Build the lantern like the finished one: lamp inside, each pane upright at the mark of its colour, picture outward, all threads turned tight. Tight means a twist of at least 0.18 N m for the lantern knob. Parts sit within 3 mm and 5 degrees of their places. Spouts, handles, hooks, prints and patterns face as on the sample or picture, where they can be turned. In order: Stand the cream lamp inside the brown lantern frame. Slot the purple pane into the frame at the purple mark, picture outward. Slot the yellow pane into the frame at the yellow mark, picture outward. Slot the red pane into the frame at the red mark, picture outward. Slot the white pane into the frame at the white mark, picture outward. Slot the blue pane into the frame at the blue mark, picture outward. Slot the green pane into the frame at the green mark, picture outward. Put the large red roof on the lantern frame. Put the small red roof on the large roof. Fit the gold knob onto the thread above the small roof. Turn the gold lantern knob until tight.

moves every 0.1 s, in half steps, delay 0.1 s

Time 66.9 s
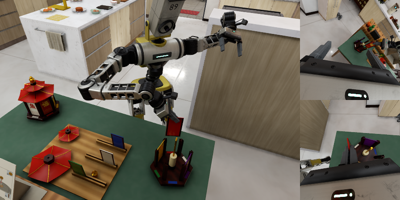C539 R536663417567575498497500400003e431637440 L608614496498559419408468479110e626631590

R500514500
hold
hold
R500500500
hold
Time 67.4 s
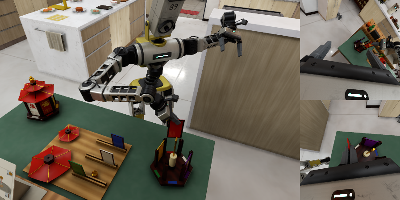C539 R536666417567574498497500400003e432639439 L608614496498559419408468479110e626631590

R500506500
R498514500
R498518500
R498520500
R498520500
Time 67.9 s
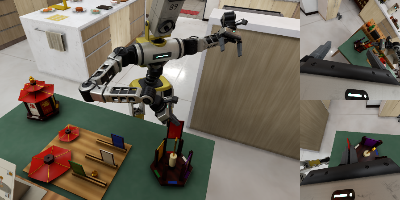C539 R536668417567574498497500400003e431640440 L608614496498559419408468479110e626631590

R498520500
R500528500
R500540500
R500552500
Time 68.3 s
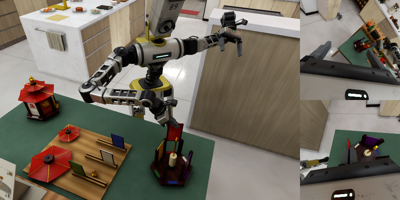C539 R536673417567574498497500400003e431642440 L608614496498559419408468479110e626631590

R500562500
R500568500
R500568500
R500564500e504516503
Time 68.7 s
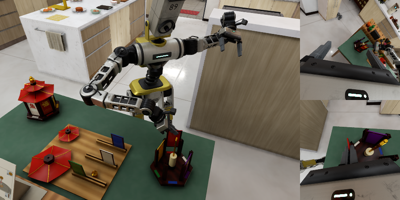C539 R536686417567574498497500400003e431647442 L608614496498559419408468479110e626631590

R500558500e504514503
R500542500
R498530500
R498520500
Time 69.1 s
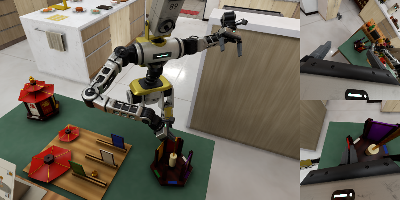C539 R536699417567574498497500400003e431651443 L608614496498559419408468479110e626631591

R500514500
hold
R500502500
hold
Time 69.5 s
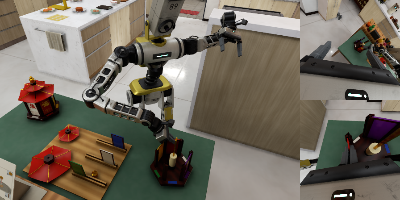C539 R536702417567574498497500400003e432652443 L608614496498559419408468479110e626631591

hold
R500502500500500500517
hold
hold
hold
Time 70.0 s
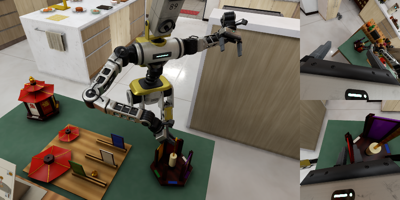C539 R536702417567574498497500400020e431652443 L608614496498559419408468479110e626631591

R500494500
R498486500
R494470499
R492452499
R473444497500504502503
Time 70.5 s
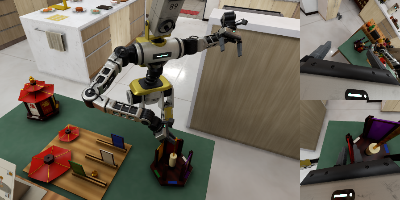C539 R535697417567574498497500400020e430650443 L608614496498559419408468479110e626631591

R445452493500508504500
R420466486500512504500
R403484484501512506500
R399498482501512506500
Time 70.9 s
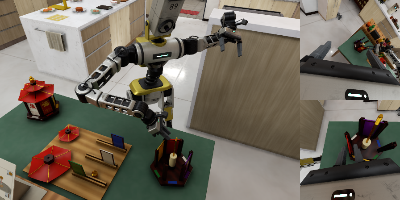C539 R524689416565575494492499400023e422645446 L608614496498559419408468479110e626631591

R397504482500510504500
R397504482500510504504
R397504482500510504500
R399506482500512504503
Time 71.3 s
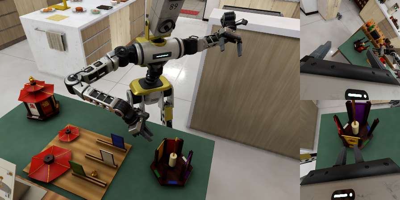C539 R502689412562578489483499401025e407640457 L608614496498559419408468479110e626631591

R397508480502512504500
R397506480502510504500
R397506482501510506500
R399508482501512506503
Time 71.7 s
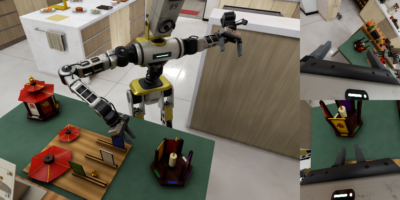C539 R477690407558580484474500403028e397633470 L608614496498559419408468479110e626631591

R399510482502512504500
R407512485502510504500
R422514487500508504500
R446516490500506502500
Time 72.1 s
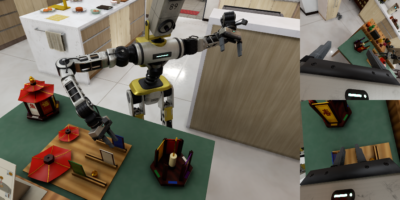C539 R458692404555581481467500406031e394630475 L608614496498559419408468479110e626631591

R471518493
R488514497
hold
R500502500
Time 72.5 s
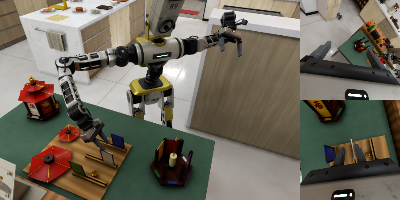C539 R450695403554582480465500406031e393629477 L608614496498559419408468479110e626631591

hold
hold
R502506500
R504514500
R506526497
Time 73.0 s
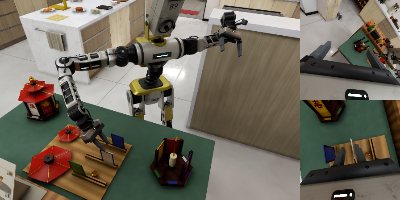C539 R450696402554582479465500406031e393629477 L608614496498559419408468479110e626631591

R508536497
R507542495
R507540495500502502500
R506530497
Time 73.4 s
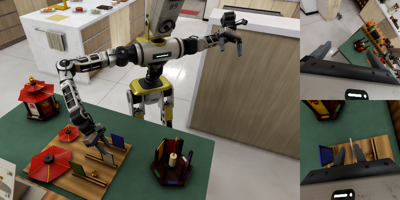C539 R452703402554582480465500406031e394631474 L608614496498559419408468479110e626631591

R504518500
R502508498
hold
R500500500
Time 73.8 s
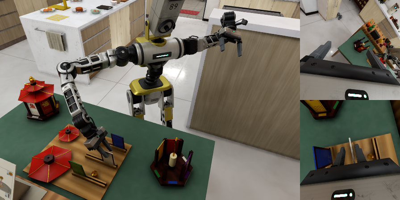C539 R453707401553582479464500407031e395633472 L608614496498559419408468479110e626631591

R500500502500500500469
hold
hold
hold
